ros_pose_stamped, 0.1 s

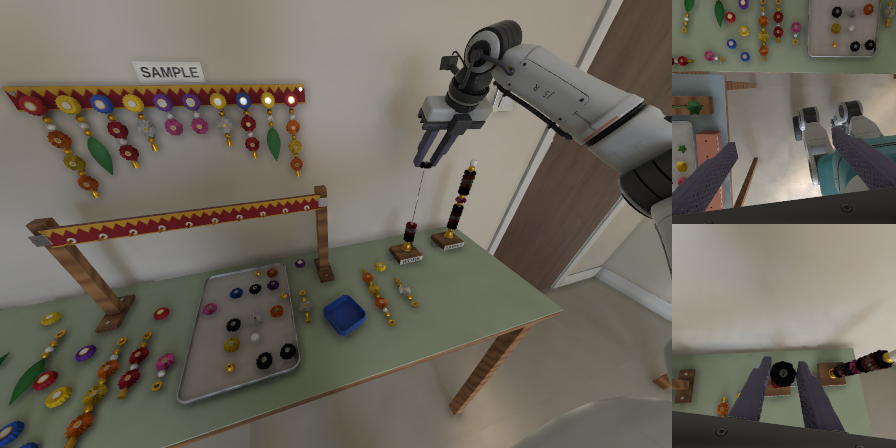R 577 -506 330, 47 -17 -87, -34 -94 0, 35. L 260 267 378, 0 0 -100, 0 -100 0, 128. Head -26 33. Camera 150 -38 515, 75 -36 -55, -43 -90 0
right_pose: {position: {x: 0.5772, y: -0.5061, z: 0.3296}, orientation: {x: 0.951, y: -0.167, z: 0.256, w: 0.044}}
right_gripper: {position: 0.0349}
left_pose: {position: {x: 0.2601, y: 0.2672, z: 0.3778}, orientation: {x: 1.000, y: 0.000, z: 0.000, w: 0.000}}
left_gripper: {position: 0.1280}
head: {pan: -0.446, tilt: 0.583}

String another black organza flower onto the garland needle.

right_pose: {position: {x: 0.5772, y: -0.5061, z: 0.3146}, orientation: {x: 0.951, y: -0.167, z: 0.256, w: 0.044}}
right_gripper: {position: 0.0322}
left_pose: {position: {x: 0.2602, y: 0.2671, z: 0.3778}, orientation: {x: 1.000, y: 0.001, z: 0.000, w: 0.000}}
head: {pan: -0.443, tilt: 0.583}
